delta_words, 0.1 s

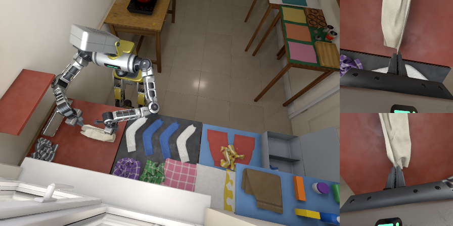R -614 1111 444, 8 99 -12, -23 -10 -97, 2. L -376 1111 389, -11 99 -7, 27 10 96, 2. Base. Camera 1980, 2 90 44, 100 -2 0

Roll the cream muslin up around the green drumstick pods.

R left 1 up 2 near 3 tipaway 0 close 2 L up 2 near 3 tipaway 0 open 3 B500500500
